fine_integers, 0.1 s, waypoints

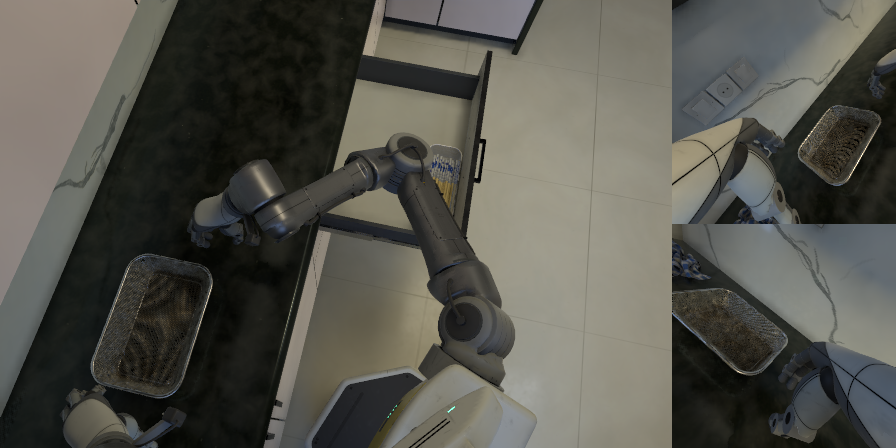R 604 -145 964, -9 4 -100, 86 51 -6, 45, tips 14 24 134, 25 87 136, 6 84 135, -12 84 132. L 482 198 1139, 0 0 -100, -100 0 0, 104, tips 9 10 133, 25 -112 135, 6 -113 135, -11 -113 131. Base. Camera 206 29 2004, 20 -30 -93, -83 -56 0
60400,-14498,96448,-15032,-26473,161,4539,1421,2404,13411,2476,8689,13572,649,8436,13529,-1162,8368,13171,48230,19816,113890,22193,-22187,-9,10370,877,992,13309,2491,-11245,13485,646,-11257,13531,-1140,-11328,13128,0,0,0

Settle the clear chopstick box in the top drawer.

57807,-22404,95361,-15279,-26606,-179,4493,1461,2397,13419,2478,8684,13574,656,8415,13497,-1209,8363,13120,48230,19830,113891,22215,-22199,-16,10370,877,992,13309,2492,-11245,13485,646,-11257,13531,-1140,-11328,13128,43,48,1
